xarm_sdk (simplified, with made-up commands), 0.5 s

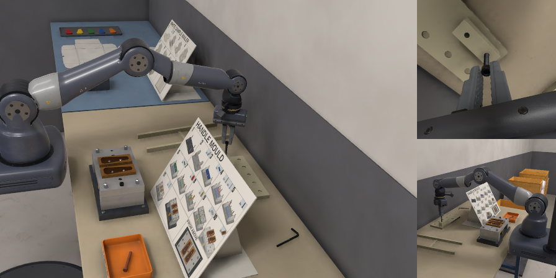R 726 -21 108, -1 0 -100, -88 47 1, 13. Base. Camera 159 -1294 899, 32 81 -49, 94 -32 7
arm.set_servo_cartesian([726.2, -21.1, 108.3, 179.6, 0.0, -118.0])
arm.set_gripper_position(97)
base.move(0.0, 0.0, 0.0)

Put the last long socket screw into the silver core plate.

arm.set_servo_cartesian([725.7, -20.9, 114.8, 179.6, 0.0, -118.0])
arm.set_gripper_position(0)
base.move(0.1, 0.1, 0.0)
